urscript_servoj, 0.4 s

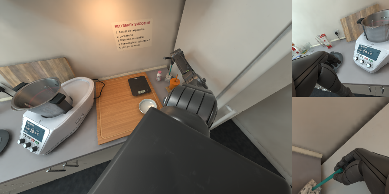R joints -9 56 37 59 21 -50 36, 310 -823 172, 6 -20 -98, 29 -93 21, 3, tips 12 29 105, 20 45 106, 5 44 105, -8 34 55, -18 33 50. L joints 72 67 -59 87 89 -67 13, 575 361 352, -7 -23 -97, -99 15 4, 78, tips 12 6 105, 17 -85 105, 3 -85 105, -11 -85 102, -24 -85 87. Torso joints 940. Base. Head -57 54. Camera 93 -63 691, 32 -50 -81, -84 -55 0
servoj([-0.1487, 0.9834, 0.6503, 1.0271, 0.3744, -0.8688, 0.6331]) # right
rq_move(246) # right
set_thumb([0.012, 0.029, 0.105]) # right
set_index([0.020, 0.045, 0.106]) # right
set_middle([0.005, 0.044, 0.105]) # right
set_ring([-0.008, 0.034, 0.055]) # right
set_little([-0.018, 0.033, 0.050]) # right
servoj([1.2485, 1.1698, -1.0229, 1.5128, 1.5471, -1.1684, 0.2207]) # left
rq_move(8) # left
set_thumb([0.012, 0.006, 0.105]) # left
set_index([0.017, -0.085, 0.105]) # left
set_middle([0.003, -0.085, 0.105]) # left
set_ring([-0.011, -0.085, 0.102]) # left
set_little([-0.024, -0.085, 0.087]) # left
set_torso([0.940])
set_base([0.000, 0.000, 0.0000])
set_head([-0.9906, 0.9350])

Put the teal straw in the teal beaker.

servoj([-0.4048, 0.9469, 0.9273, 1.3447, 0.4837, -1.0474, 0.5494]) # right
rq_move(253) # right
set_thumb([0.014, 0.042, 0.100]) # right
set_index([0.018, 0.039, 0.103]) # right
set_middle([0.004, 0.040, 0.102]) # right
set_ring([-0.008, 0.034, 0.052]) # right
set_little([-0.017, 0.033, 0.047]) # right
servoj([1.2464, 1.1716, -1.0231, 1.5146, 1.5475, -1.1659, 0.2206]) # left
rq_move(9) # left
set_index([0.018, -0.085, 0.105]) # left
set_torso([0.941])
